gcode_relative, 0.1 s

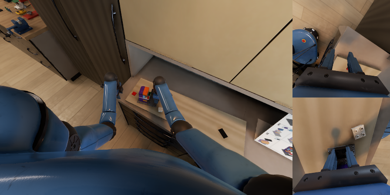R 551 40 805, 0 0 -100, -100 6 0, 30. L 517 333 823, 8 -2 -100, 100 0 8, 41. Base. Camera 96 17 1596, 50 12 -86, 23 -97 0

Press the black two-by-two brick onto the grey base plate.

T1 G91 G1 X-0.2 Y0.8 Z0.1 A0.0 B0.0 C0.0 S19.3
